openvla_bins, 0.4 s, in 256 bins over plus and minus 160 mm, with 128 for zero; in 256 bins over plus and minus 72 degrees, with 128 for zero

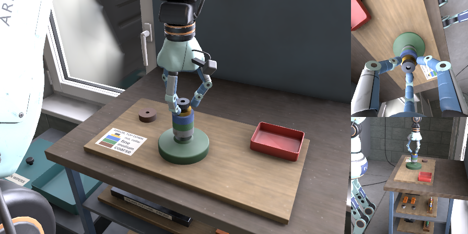R 14 -33 679, 4 83 56, -99 8 -6, 38, tips 0 -27 146, 23 13 147, -24 13 147. Base. Camera 494, -3 -83 -55

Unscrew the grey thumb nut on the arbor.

128 128 128 131 199 175 69 128 128 128 128 128 128 128 128 128 128 128 128
